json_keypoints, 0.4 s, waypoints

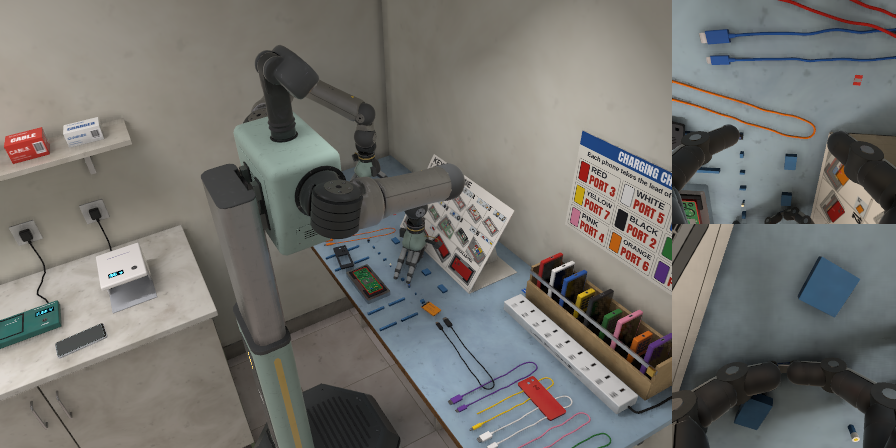R 455 59 850, -2 -1 -100, -86 -52 2, 3, tips 0 -11 128, 23 100 131, 0 10 130, -23 101 131. L 438 339 992, 0 1 -100, 100 -1 0, 64, tips 0 41 140, 23 -101 130, 0 -40 141, -23 -103 129. Base. Camera -286 -1141 2066, 29 75 -59, 90 -43 -10
{"right": {"points": [458.0, 59.9, 969.9, 465.4, 65.0, 849.7, 445.6, 53.0, 850.2], "thumb": [0.0, -11.3, 127.6], "index": [23.0, 100.5, 130.9], "middle": [0.0, 9.7, 129.6], "ring": [-23.0, 101.0, 130.7]}, "left": {"points": [437.4, 337.9, 1111.9, 479.7, 338.3, 992.0, 395.9, 338.8, 991.8], "thumb": [0.0, 41.3, 139.8], "index": [23.0, -101.3, 130.4], "middle": [0.0, -40.2, 141.4], "ring": [-23.0, -102.6, 129.0]}, "base": [0.0, 0.0, 0.000]}

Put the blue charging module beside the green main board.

{"right": {"points": [457.9, 59.9, 977.9, 464.1, 64.1, 857.7, 446.9, 53.9, 858.2], "thumb": [0.0, -10.6, 127.4], "index": [23.0, 91.4, 138.3], "middle": [0.0, 6.3, 128.5], "ring": [-23.0, 92.5, 137.7]}, "left": {"points": [437.4, 338.9, 1111.9, 480.3, 337.6, 992.1, 395.9, 338.9, 991.7], "thumb": [0.0, 40.6, 138.8], "index": [23.0, -102.4, 129.5], "middle": [0.0, -40.7, 141.4], "ring": [-23.0, -102.6, 128.9]}, "base": [-0.3, -0.5, 0.000]}
